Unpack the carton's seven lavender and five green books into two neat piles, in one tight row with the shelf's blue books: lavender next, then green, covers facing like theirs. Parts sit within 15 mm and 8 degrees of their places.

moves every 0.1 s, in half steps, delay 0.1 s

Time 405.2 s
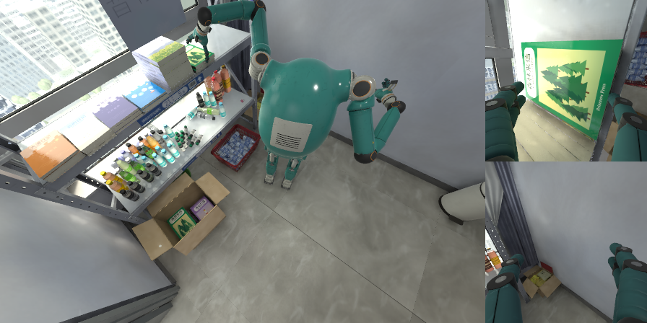C560 R680676477492507599599509507126t500425646i512574647m488574647e640695364 L418637524454582535565558450126t500573645i512429646m488429647e510600538

B497490500
B495485500
Lt500501499 B494481500
Lt500502499 B493478501
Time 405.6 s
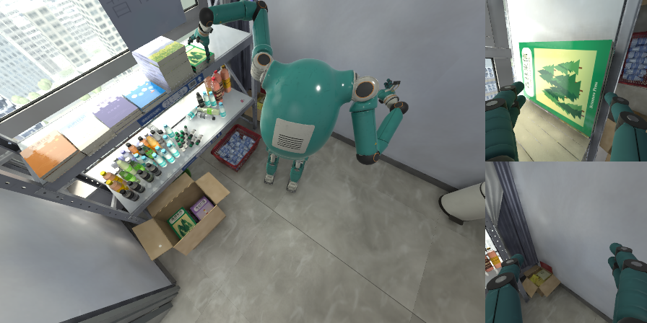C560 R683676475492507599599509507126t500425646i512574647m488574647e643695361 L422637522454582535565558450123t500569647i512429646m488429647e513600535

Lt500503499 B492475501
B490472500
Lt500501500 B489470500
B489467501
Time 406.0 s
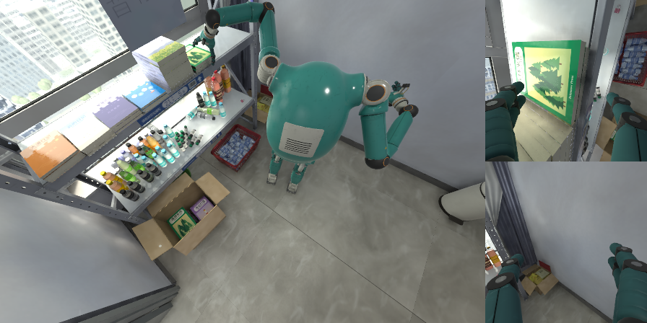C560 R692676468492507599599509507126t500425646i512574647m488574647e653695354 L431637515454582535565558450126t500572645i512429646m488429647e522600528

B489465501
B488464500
B488463500
B488463501
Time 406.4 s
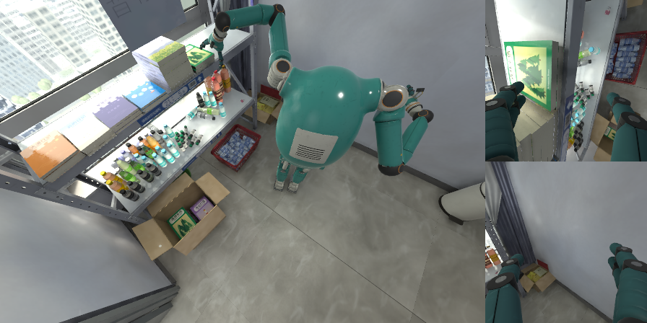C560 R705676458492507599599509508126t500425646i512574647m488574647e665695345 L443637505454581535565558450126t500572646i512429646m488429647e535600518

B488463501
B487463501
B488464501
B489466500
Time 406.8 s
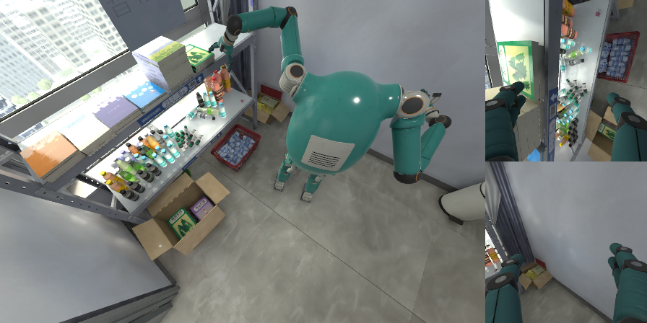C560 R719676447491507599599509508126t500425646i512574647m488574647e679695334 L457637493454581535565558451126t500572646i512429646m488429647e548600507

B489468500
B490470501
B491472501
B492475500
